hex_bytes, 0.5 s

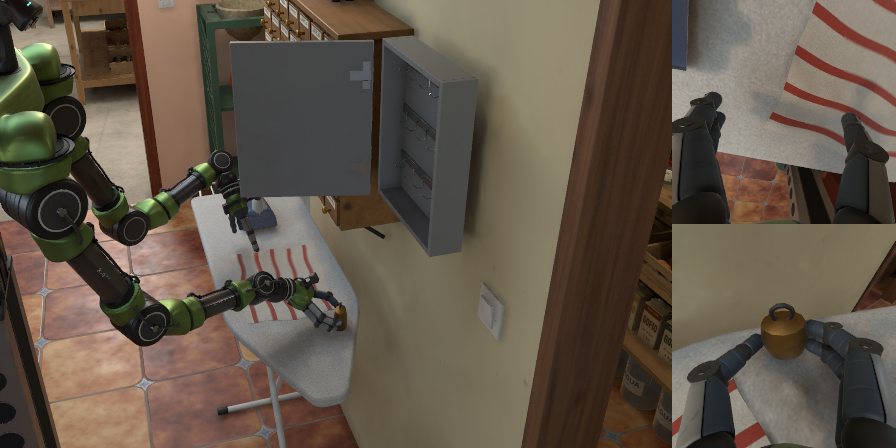R 5 1166 1541, 85 50 -17, -20 0 -98, 45, tips 0 -31 145, 12 31 147, -12 31 147. L -274 1132 1893, 18 98 3, 48 -6 -88, 126, tips 0 75 145, 12 -74 147, -12 -74 147. Camera 2075, 0 50 87, 100 0 0

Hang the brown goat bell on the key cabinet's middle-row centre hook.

BF59796118A07AB76AC32800800800800800800800800800800800800800800800000800800800800800800800800800
